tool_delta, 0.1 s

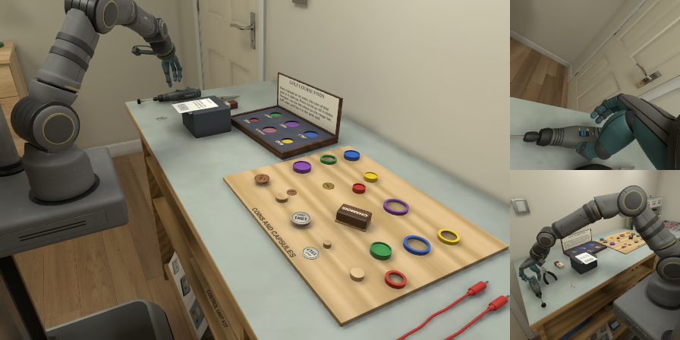R -281 387 1282, 3 100 3, 20 -3 98, 43, tips 13 12 104, 18 67 105, 4 68 105. Base. Camera 456, 0 50 87, 100 0 0

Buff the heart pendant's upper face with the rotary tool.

R495504505501502474501t500499500i500501500m500500500 B500500500
